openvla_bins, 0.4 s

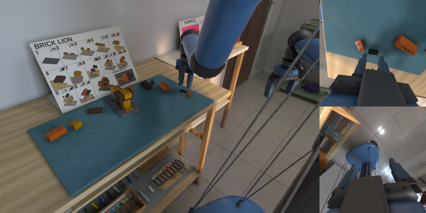R 502 -57 865, -1 81 58, 98 -11 18, 94. L 125 -111 1007, -2 82 58, -78 -38 50, 35. Camera 539, 2 -81 -58

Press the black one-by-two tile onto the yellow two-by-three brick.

128 128 128 128 128 128 255 127 143 139 128 128 128 96
